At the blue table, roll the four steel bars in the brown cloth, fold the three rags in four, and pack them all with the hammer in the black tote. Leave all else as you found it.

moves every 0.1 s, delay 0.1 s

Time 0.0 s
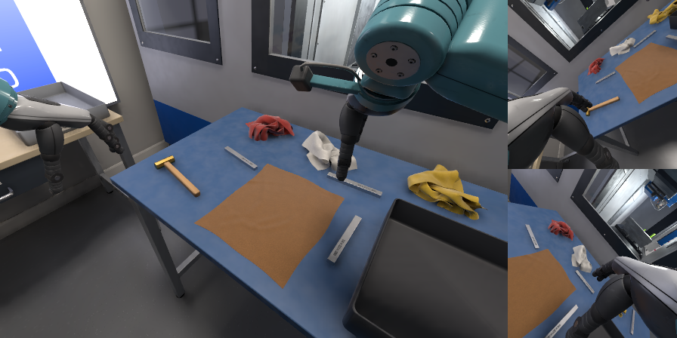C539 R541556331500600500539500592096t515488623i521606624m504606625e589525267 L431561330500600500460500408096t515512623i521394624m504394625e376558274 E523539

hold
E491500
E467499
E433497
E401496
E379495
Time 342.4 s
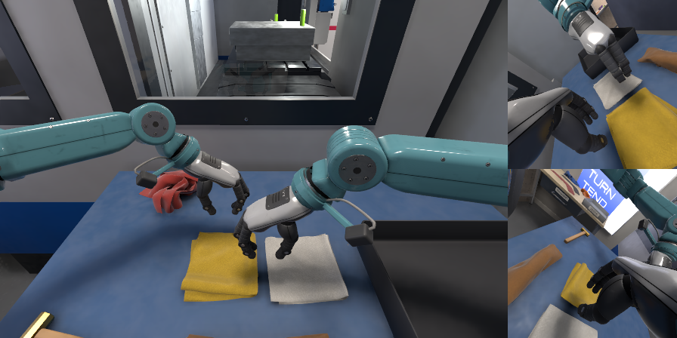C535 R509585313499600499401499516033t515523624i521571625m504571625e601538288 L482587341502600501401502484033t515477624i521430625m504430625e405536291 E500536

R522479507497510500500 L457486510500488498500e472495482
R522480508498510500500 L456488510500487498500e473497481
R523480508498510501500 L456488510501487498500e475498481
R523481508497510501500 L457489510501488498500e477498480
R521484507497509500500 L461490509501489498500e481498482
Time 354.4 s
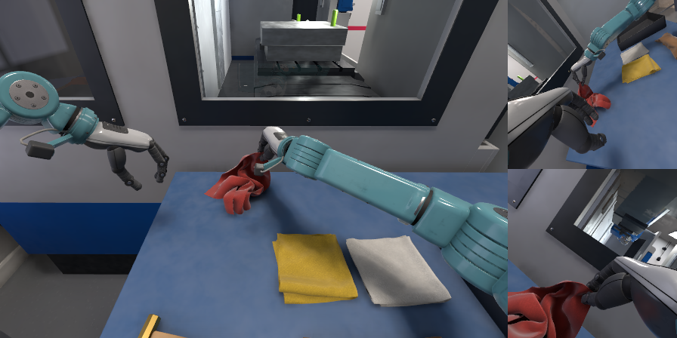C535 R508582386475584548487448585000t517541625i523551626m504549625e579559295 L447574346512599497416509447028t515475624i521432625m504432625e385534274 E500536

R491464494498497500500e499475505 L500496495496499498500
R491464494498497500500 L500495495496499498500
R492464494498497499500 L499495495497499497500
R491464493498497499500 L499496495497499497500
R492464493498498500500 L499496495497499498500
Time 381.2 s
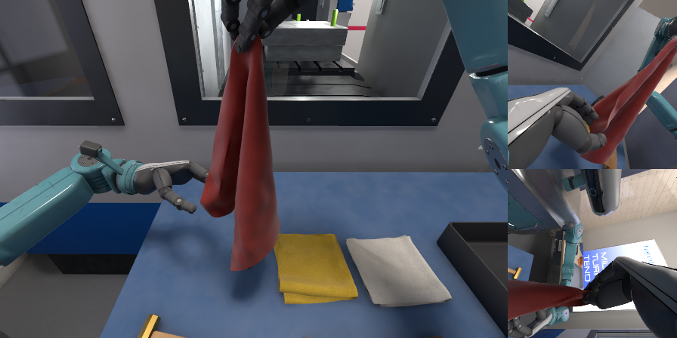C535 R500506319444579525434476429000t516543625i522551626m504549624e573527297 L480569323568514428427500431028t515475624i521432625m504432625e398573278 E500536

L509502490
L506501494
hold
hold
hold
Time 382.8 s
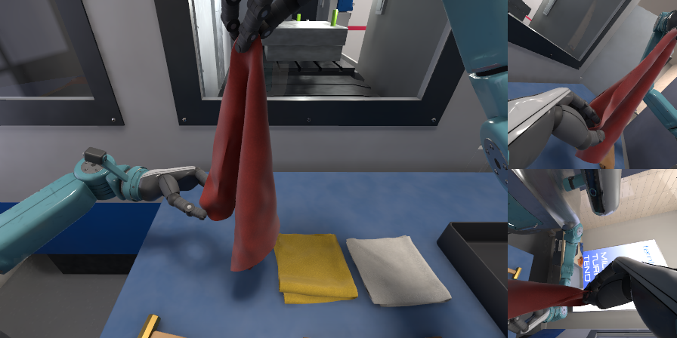C535 R500506319444579525434476429000t516543625i522551626m504549624e573527297 L483569321568514428427500431011t516468624i521441625m504442625e397574277 E500536

Lt500496500i500505500m500505500
Li500505500m500505500
Lt500496500i500505500m500505500
Lt499496500i500506499m500505499
Li500506499m500505500
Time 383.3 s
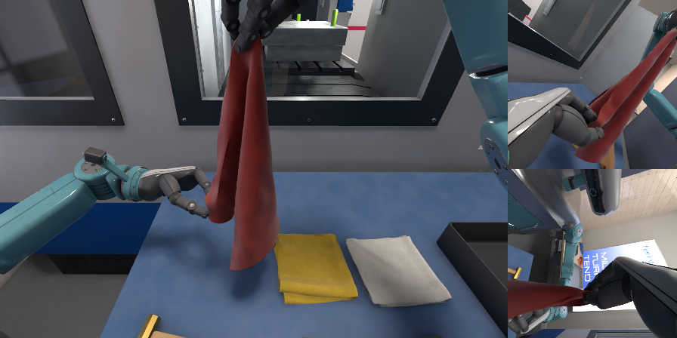C535 R500506319444579525434476429000t516543625i522551626m504549624e573527297 L483569321568514428427500431000t515463624i521449626m504450625e397574277 E500536

Lt500496500m500504500
Lt500494500
hold
Lt501489496i499508497m500504497
Lt502478491i498516493m501508495
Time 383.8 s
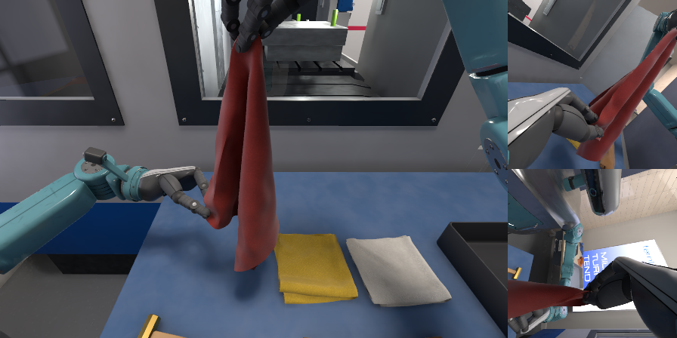C535 R500506319444579525434476429000t516543625i522551626m504549624e573527297 L483569321568514428427500431000t515462625i522449626m504452626e397574277 E500536

Lt504468484i497522489m501511493
Li498522489m501511494
hold
hold
hold
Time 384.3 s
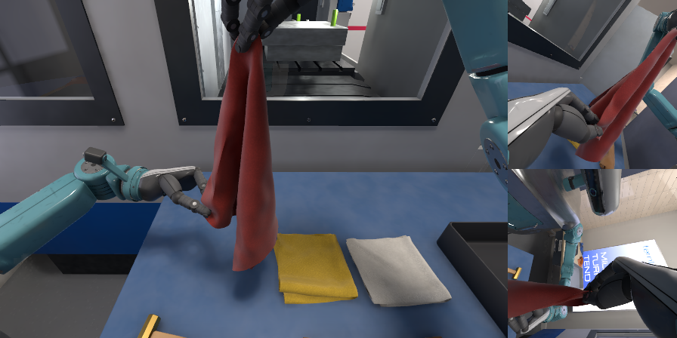C535 R500506319444579525434476429000t516543625i522551626m504549624e573527297 L483569321568514428427500431000t515460624i521451625m505453625e397574277 E500536

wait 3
R500500501 L497497501501498501500
R501501502 L494494502502497503500
R501501503499501499500 L491491503504496505500
R501502505499502499500 L488488503505495506500
R501502506499503499500 L485484504507493508500
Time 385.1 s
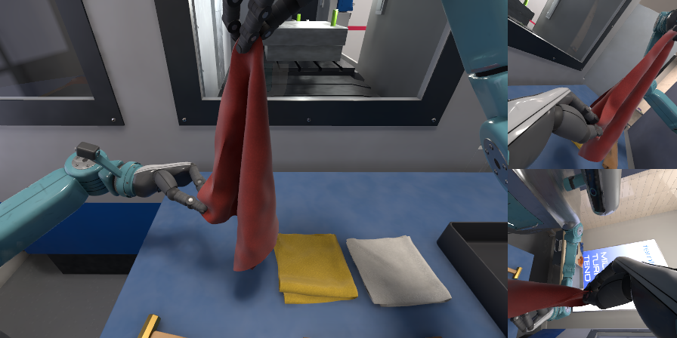C535 R500507320444579525433476429000t516543625i522551626m504549624e573526297 L480567322571520432431499428000t515460624i521451625m505454625e393570275 E500536

R502503506498503499500 L482481506508492509500
R502503506498503499500 L481480506508491509500e482476492
R502503507499503499500 L481480506508491509500e483476491
R502503507499503499500 L481480505509492510500e485477491
R502503507498503499500 L482480505509492510500
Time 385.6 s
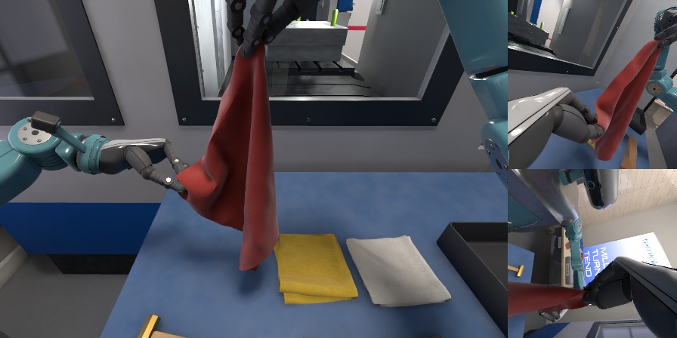C535 R501508324447581526429475434000t516543625i522551626m504549624e574527297 L471558325575541448442500418000t515460624i521451625m505454625e384558271 E500536

R501504508498503500500 L482481506508491510500
R501505508498504500500 L483481507507491510500
R501507508498504499500 L483481507506491510500
R501509509499505499500 L484481507506491510500
R501510510499505500500 L485481507506490511500
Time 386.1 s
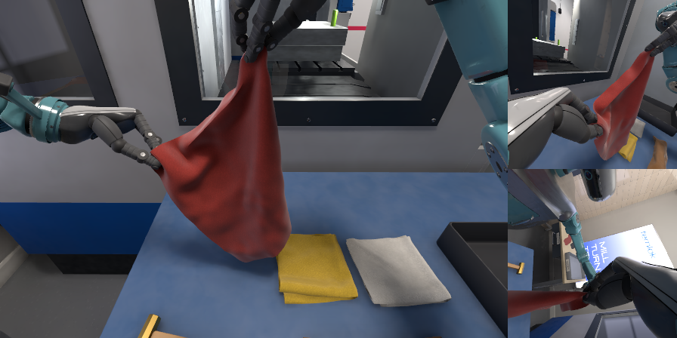C535 R502511328450582527425474440000t516543625i522551626m504549624e575528297 L461548330572561466456503410000t515460624i521450625m505455625e380548268 E500536

R501511511498505501500 L485481508505490511500
R501512511498505501500 L486481508504490511500
R501513511498506500500 L486481509504491511500
R501512510498506500500 L486481508505491512500
R500512510498506500500 L486481508505490512500
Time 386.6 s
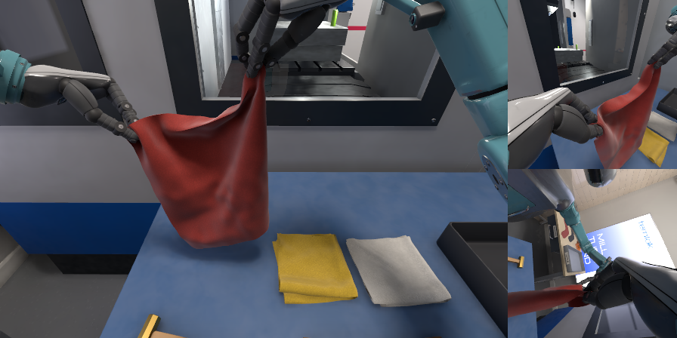C535 R503518334452583529419471449000t516543625i522551626m504549624e577533297 L452538335561578486473504404000t515460624i521450625m505455624e380539268 E500536

R500512511498506500500 L487481508505490511500
R501511511498505500500 L487482508504491511500
R501510510499504500500 L488485508504492510500
R501509508499504500500 L490487506503493508500
R500507505499503500500 L493490504503494506500
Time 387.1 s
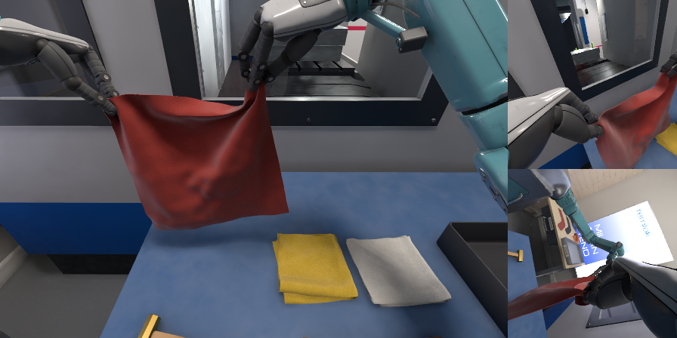C535 R503523339455584531415470457000t516543625i522551626m504549624e578536297 L446530339548588500487507401000t516460624i521450625m505456624e382532270 E500536

R500504504499503500500 L495493503502496504500
R500502502 L498496502
hold
L500500500500500501500
hold
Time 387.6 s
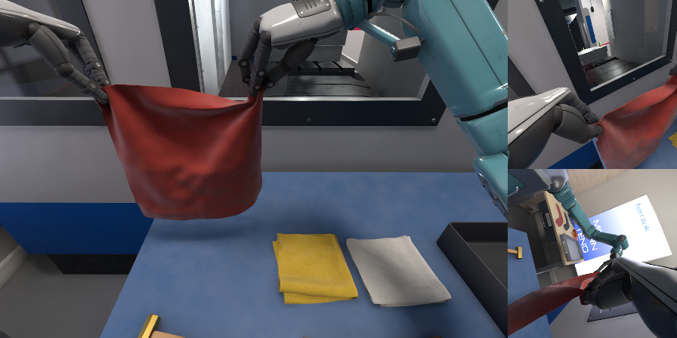C535 R503525340456584531413470460000t516543625i522551626m504549624e578537297 L444527341543590504491509401000t516460624i521450625m505456624e382530270 E500536

hold
hold
hold
hold
L501501500
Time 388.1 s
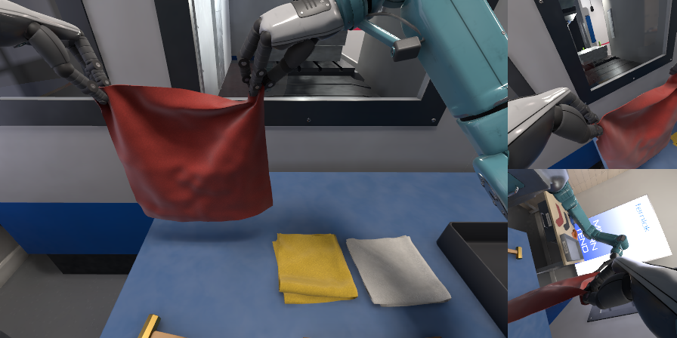C535 R503525340456584531414470460000t516543625i522551626m504549624e578537297 L444528341543590504491509401000t516460624i521450625m505456624e382530270 E500536

hold
hold
hold
hold
hold
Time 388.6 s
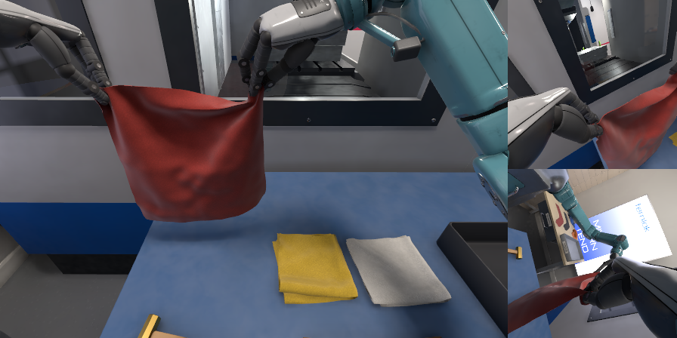C535 R503525340456584531414470460000t516543625i522551626m504549624e578537297 L444528341543590504491509401000t516460624i521450625m505456624e382530271 E500536

hold
hold
hold
hold
hold
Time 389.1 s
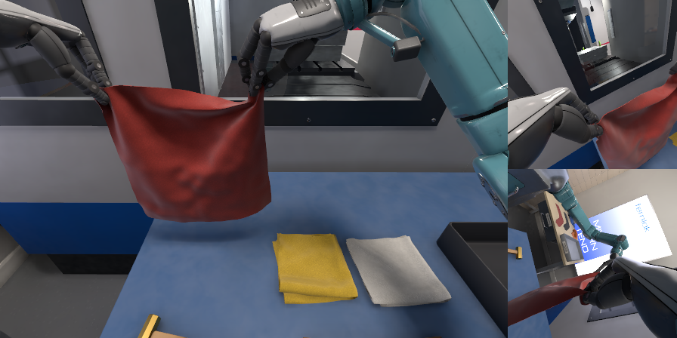C535 R503525340456584531414470460000t516543625i522551626m504549624e578537297 L444528341543590504491509401000t516460624i521450625m505456624e382530271 E500536

hold
hold
hold
hold
hold
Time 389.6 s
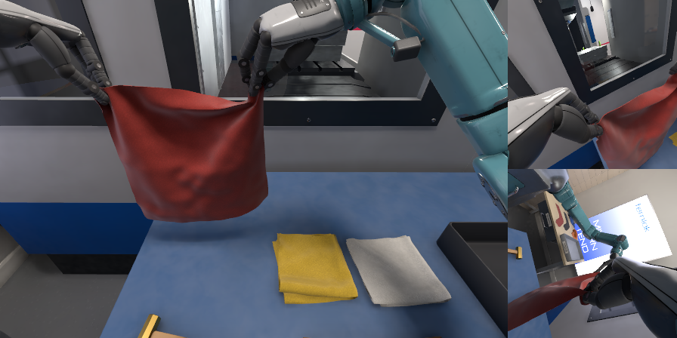C535 R503525340456584531414470460000t516543625i522551626m504549624e578537297 L444528341543590504491509401000t516460624i521450625m505456624e382530271 E500536

hold
hold
hold
hold
hold
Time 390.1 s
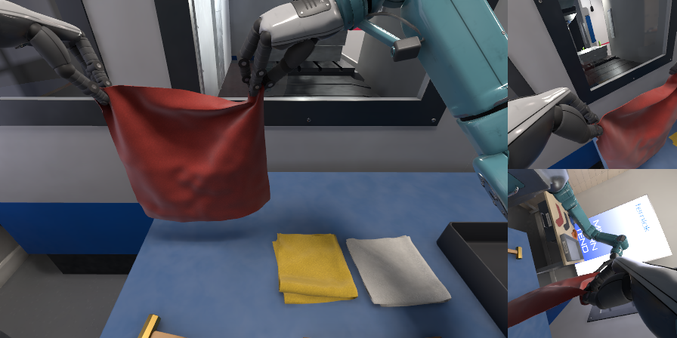C535 R503525340456584531414470460000t516543625i522551626m504549624e578537297 L444528341543590504491509401000t516460624i521450625m505456624e382530271 E500536

hold
hold
hold
hold
hold
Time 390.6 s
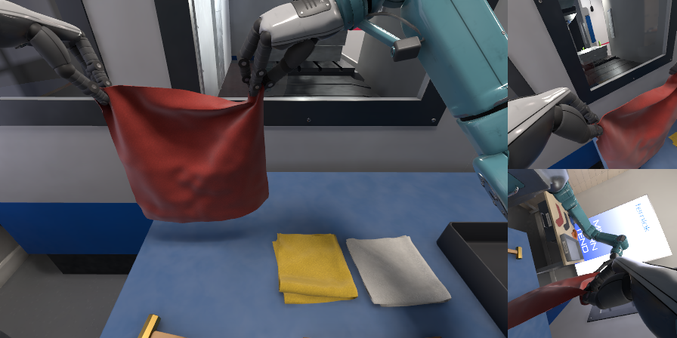C535 R503525340456584531414470460000t516543625i522551626m504549624e578537297 L444528341543590504491509401000t516460624i521450625m505456624e382530271 E500536

hold
hold
R500501502 L500501502
R501503504 L500502504500499500500e500496499
R501505507499500501500 L499504507500499501500e500497499
R502506509 L499505508501498502500e503500504
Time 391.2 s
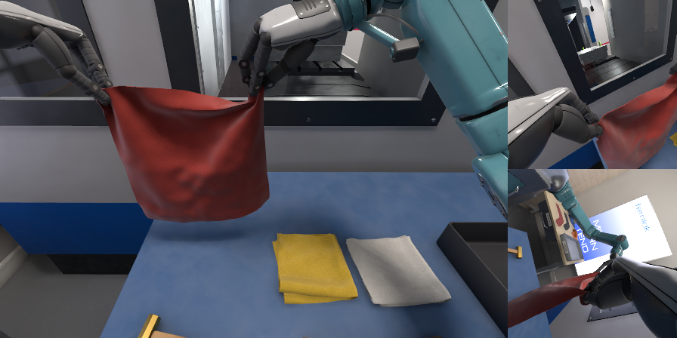C535 R503526342456584531414469460000t516543625i522551626m504549624e578537298 L444529342542590504492509401000t516460624i521450625m505456624e383530270 E500536

R502508511499501500500 L499507511500498502500e503502504
R503509514498502500500 L499508513500498502500e504500505
R503509514 L498508514500497502500e504501505
R503509514498501501500 L499509514501497502500
R502509514 L499508514501497502500
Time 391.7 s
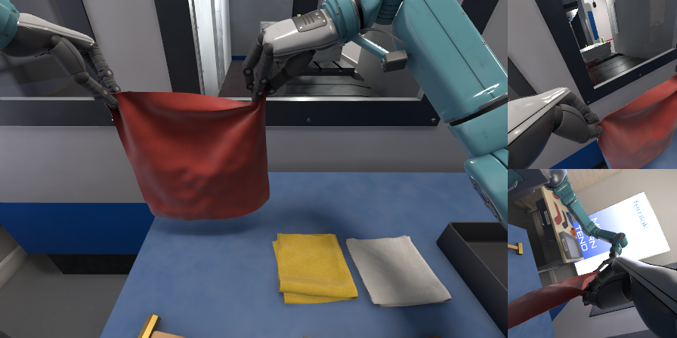C535 R505530348455585529413468462000t516543625i522551626m504549624e575538298 L443532348539592506496509400000t516460624i521450625m505456624e385530273 E500536

R502509514499501500500 L499508513500497502500
R502508512499502500500 L499507511500498502500
R502506510 L499507510500498502500
R502505508499501500500 L499505508
R501503505 L499503505500499501500
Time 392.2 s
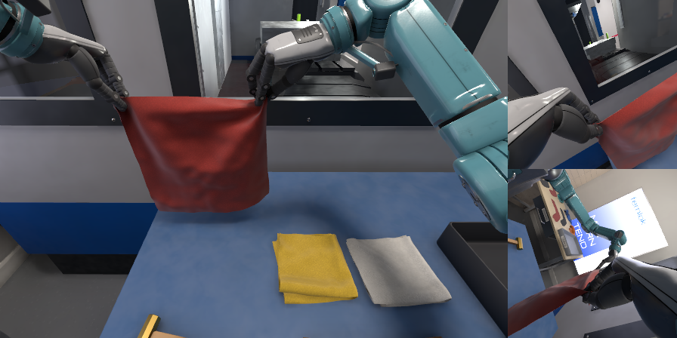C535 R506534354455585528413466464000t516543625i522551626m504549624e572537298 L443536354535593508499509400000t516460624i521450625m505456624e387531276 E500536

R501502503
L500500501
R500500500
hold
hold
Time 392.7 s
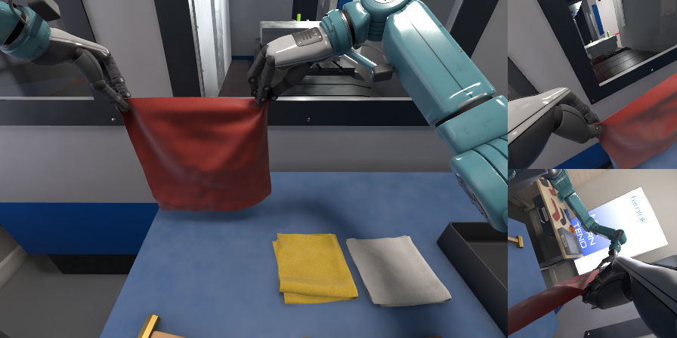C535 R506535355456585528413466465000t516543625i522551626m504549624e572537298 L443537356535593508500509400000t516460624i521450625m505456624e388531276 E500536

hold
hold
hold
hold
hold
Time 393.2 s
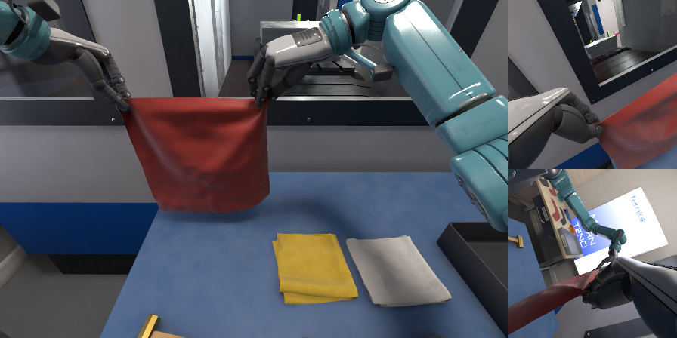C535 R506535355456585528413466465000t516543625i522551626m504549624e572537298 L443537356535593508500509400000t516460624i521450625m505456624e388531276 E500536

hold
hold
hold
hold
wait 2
R500503499499500500500 L500503499
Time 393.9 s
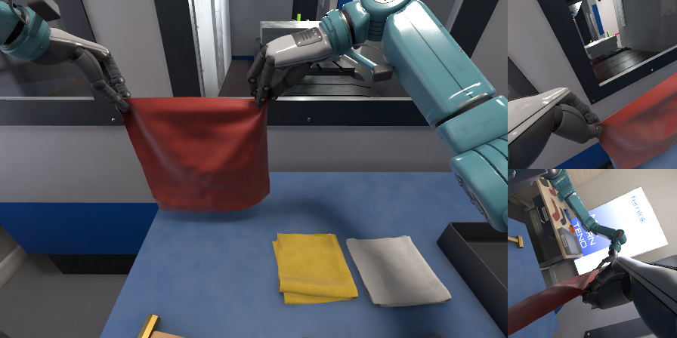C535 R506535355456585528413466465000t516543625i522551626m504549624e572537298 L443537356535593508500509400000t516460624i521450625m505456624e388531276 E500536

R499507498 L499506498
R498511498498500500500 L498509498
R497514497498501499500e506508499 L497510497
R497517494497501499500 L497513493
R497518490496501499500 L497515490498500501500
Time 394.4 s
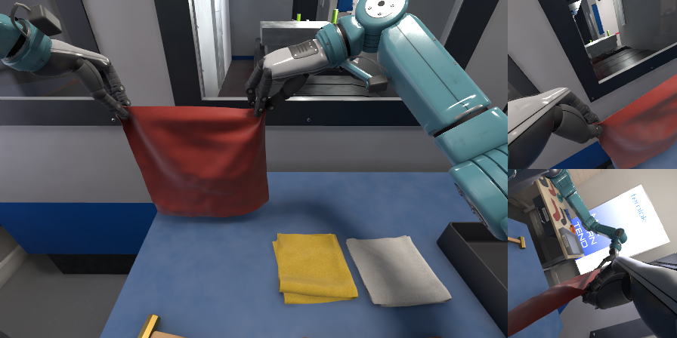C535 R505541353457586525412466467000t516543625i522551626m504549624e574541298 L442542354535593508500509400000t516460624i521450625m505456624e385533274 E500536

R498517487496501499500 L498514487497500501500
R499515484496501499500 L499513485496501500500
R499513481496501499500 L499512481496500500500
R499512480496501499500 L500511479495500501500
R500512479495500498500 L500512479494500502500
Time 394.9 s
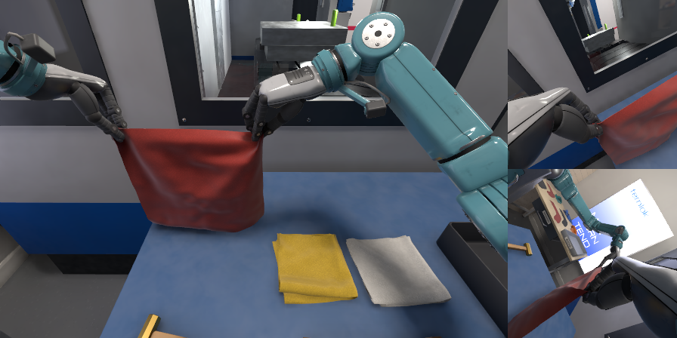C535 R504549345459589520411465471000t516543625i522551626m504549624e581550296 L441549345533594502500502400000t516460624i521450625m505456624e381536270 E500536

R500512479495500498500 L501513480494500503500
R500513480495501499500 L500514481495500504500
R500515481495501499500 L500514481495501504500
R500516482494500499500 L501515481495501503500
R500516482495500499500 L501516482495500503500
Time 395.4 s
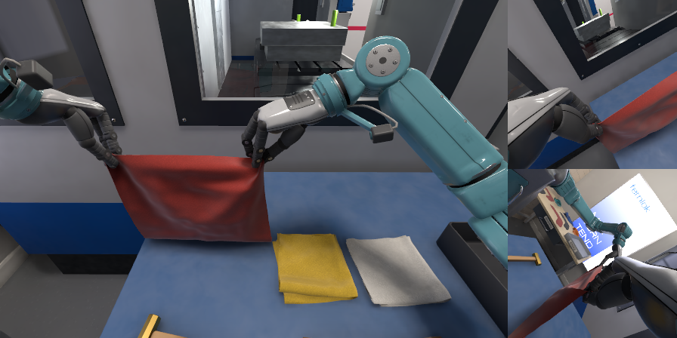C535 R504557334462591512410465475000t516543625i522551626m504549625e586557294 L441556334528596493499493400000t516460624i521450626m505456624e378537266 E500536

R500516482495500499500e510509494 L500516483495500502500
R500516483496500499500 L500516483495500501500
R500517483496500499500 L500517482496500500500
R500517483496499499500 L500518482496500500500
R500517482496499499500 L500517483496500500500
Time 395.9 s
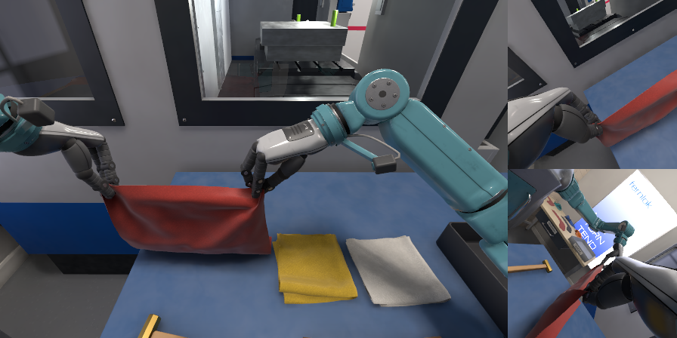C535 R504566324463593506409465478000t516543625i522551626m504549625e591563290 L441566324526596486500485401000t516460624i521450626m505456624e375540261 E500536

R500517482496500499500 L500517483496500500500
R500517483496500499500 L500518483496500500500
R500518483496500499500 L500517483496500500500
R500518483497500498500 L500517483496500500500
R500517483497500498500 L500517483496500500500
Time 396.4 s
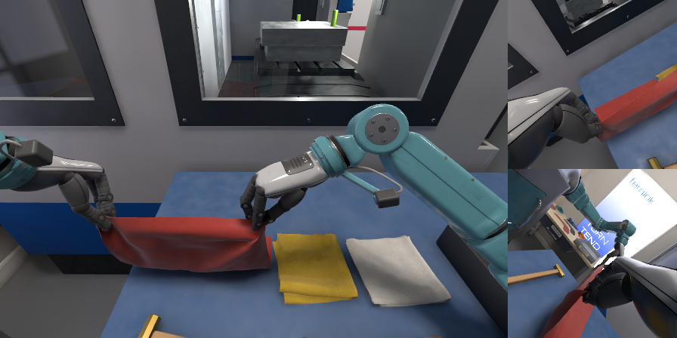C535 R504575315465594500408466480000t516543625i522551626m504549625e594569286 L441575315526594479500479402000t516459624i521450626m505457624e373542256 E500536

R500517483496501498500 L500518483496501500500
R500517483496501498500 L500517484496501500500
R499515485497501498500 L500515485496500500500
R500513488 L500513488
R500509491499500499500 L500510491498500500500
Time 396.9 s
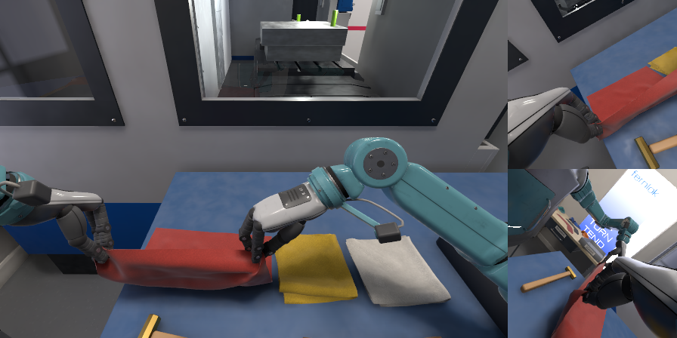C535 R504583306468595496407468483000t516543625i522551626m504549625e597574282 L441583307526593473499473404000t516459624i521450626m505457623e371544251 E500536

R500506494499500499500 L500507494498500500500
R500504497 L500503497
R500502499499500500500
hold
L500500500
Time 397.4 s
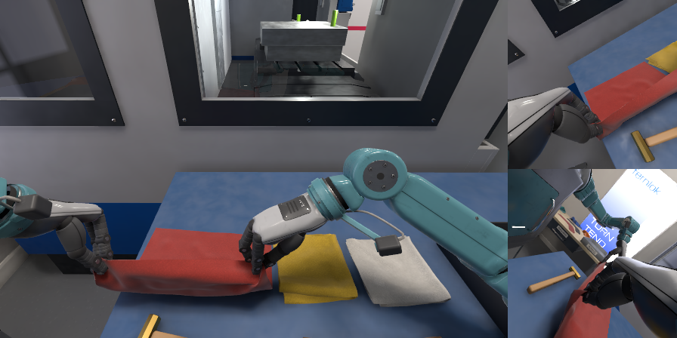C535 R504585305469595494406469484000t516543625i522551626m504549625e598575281 L441585305526592472499471404000t516459624i521450626m505457623e370544251 E500536

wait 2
Re505493502
Re510482504 Le499496499
Re513474504
Re513471504
Re511471504
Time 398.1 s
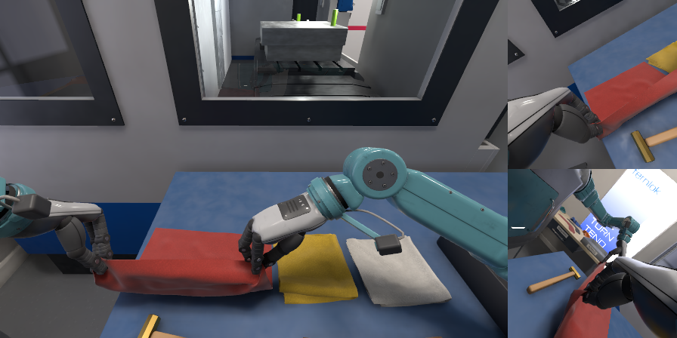C535 R504585304469595494406469484000t516543625i522551626m504549625e602565283 L441585305526592472500471404000t516459624i521450626m505457623e370543250 E500536

R500500500e509472503
Re507472503
Re506473502
hold
hold
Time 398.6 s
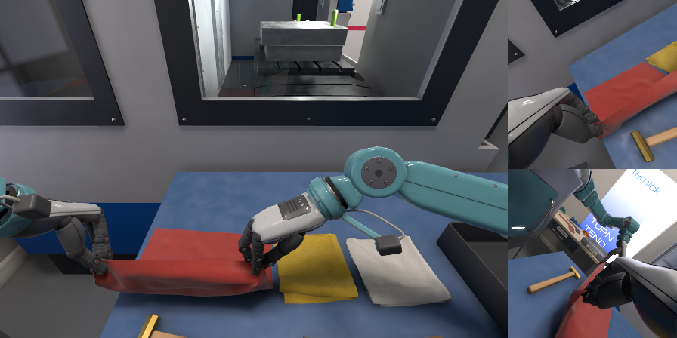C535 R504585304469595494406469484000t516543625i522551626m504549625e605552284 L441585305526592472500471404000t516459624i521450626m505457623e370543250 E500536

hold
hold
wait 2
R500501503 L500501503
R500502506500500499500 L500502507
R501503510 L500502511
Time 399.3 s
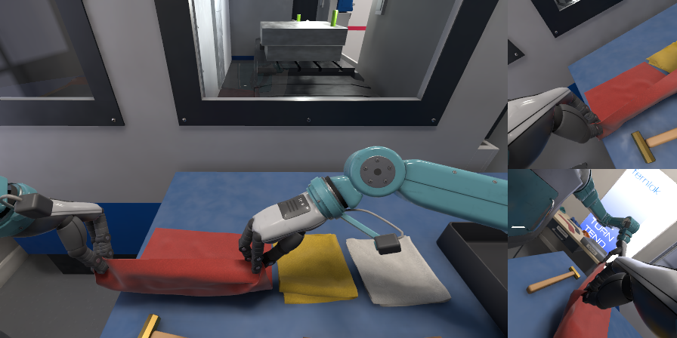C535 R504585306470595494406469484000t516543625i522551626m504549625e605552285 L441585306526592472500471404000t516459624i521450626m505457623e371543251 E500536

R501505512501500498500 L501503515
R500507516501501497500 L502505518
R500507519 L501507521501499501500
R501508520501501498500e492499505 L501507523501498501500
R501509520501501498500e492498505 L502508522501498502500
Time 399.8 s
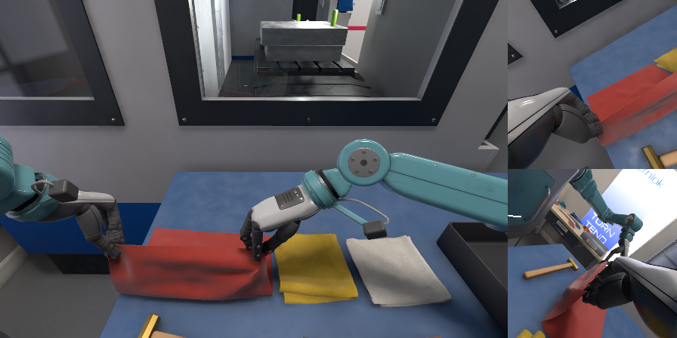C535 R504589314473596495405473484000t516543625i522551626m504549625e601553287 L441588316525593472501471404000t516459624i521450626m505457623e374545258 E500536

R501509521501502498500 L502510521502497502500
R501510520500502498500 L501511521502497502500
R501511519500502498500 L501511521503497502500
R501512519501502498500 L502512520503497503500
R501513519501502498500 L502514518503497503500
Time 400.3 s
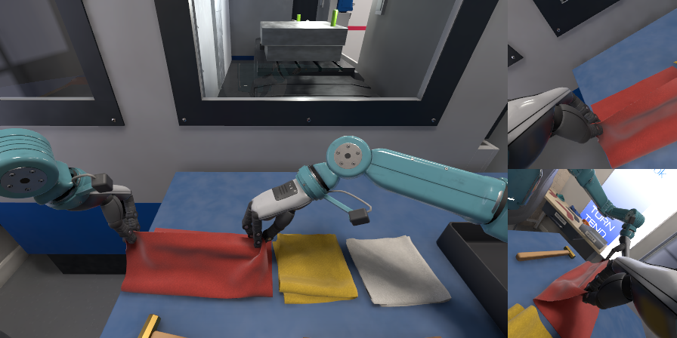C535 R505595325476597497404476487000t516543625i522551626m504549625e596554290 L442594327523595477507475403000t517459624i521450626m505457623e378548266 E500536

R501514519500502498500i497478489 L501515517503497503500
R501515518500502498500 L501516517503497502500
R501516517501502498500 L502517517503497502500
R502517516501502497500 L502518516503497502500
R501517515 L502518514502497503500t502471486
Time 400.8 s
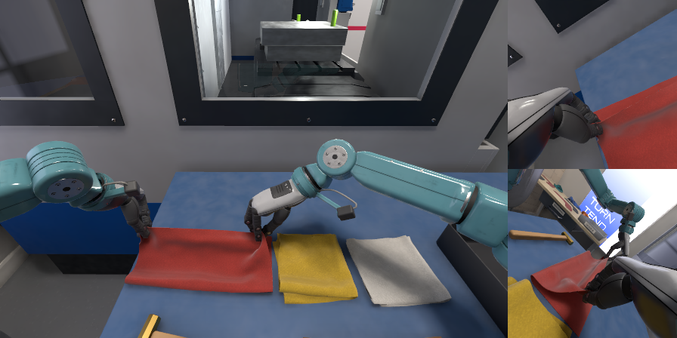C535 R506603334480598498403480490000t516543624i522552626m504550625e590558292 L443603337520596482513479403000t517459624i521450626m505458623e383552271 E500536

R500515513500502498500 L501516512502497503500
R500513510501502498500 L501513510502498502500
R501510507 L501510507502499501500
R501507505 L500507505
R500503503500500499500 L500504503
